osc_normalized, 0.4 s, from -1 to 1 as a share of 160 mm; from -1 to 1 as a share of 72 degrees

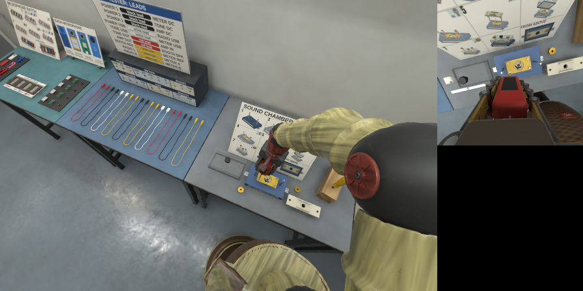R 401 266 191, 0 0 -100, 4 -100 0, 41. Base. Camera 28 235 986, 38 29 -88, 61 -79 0

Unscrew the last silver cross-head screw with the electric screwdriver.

[-0.007, -0.009, -0.018, 0.000, 0.000, 0.000, 0.52, 0.000, 0.000, 0.000]
